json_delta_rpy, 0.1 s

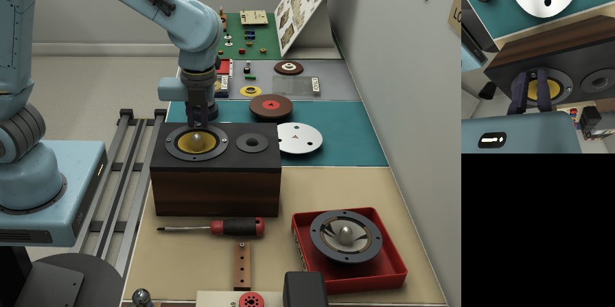R 480 -28 143, 1 0 -100, 100 -2 1, 15. Base. Camera 570 -805 641, -3 80 -60, 100 4 -1

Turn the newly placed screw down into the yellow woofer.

{"arm": {"position": {"x": -0.4, "y": 1.2, "z": -0.1}, "rotation": {"roll": 0.1, "pitch": 0.0, "yaw": 11.1}}}
